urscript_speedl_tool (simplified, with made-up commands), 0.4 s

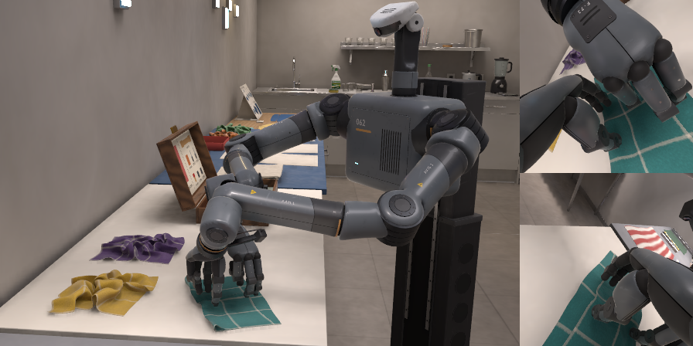R -25 532 1261, 0 100 -1, 43 0 -90, 46, tips 17 16 124, 26 78 125, 6 78 125, -13 40 66. L -103 534 1219, 0 100 1, 44 1 -90, 50, tips 17 -14 123, 27 -80 125, 6 -80 124, -13 -40 66. Base. Camera 1415, 0 21 98, 100 -1 0

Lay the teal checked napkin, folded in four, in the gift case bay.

right: speedl(in_tool([-0.008, 0.005, 0.002, 0.00, 0.00, 0.18]), a=5)
right: rq_move(130)
right: set_thumb([0.000, 0.000, 0.000])
right: set_index([0.001, 0.004, 0.000])
right: set_middle([0.000, 0.004, 0.000])
right: set_ring([0.000, 0.000, 0.000])
left: speedl(in_tool([-0.010, -0.008, -0.001, 0.00, 0.00, 0.19]), a=5)
left: rq_move(126)
left: set_thumb([0.000, 0.000, 0.000])
left: set_index([0.000, 0.004, 0.001])
left: set_middle([0.000, 0.000, 0.000])
left: set_ring([0.000, 0.000, 0.000])
set_base([0.000, 0.000, 0.000])
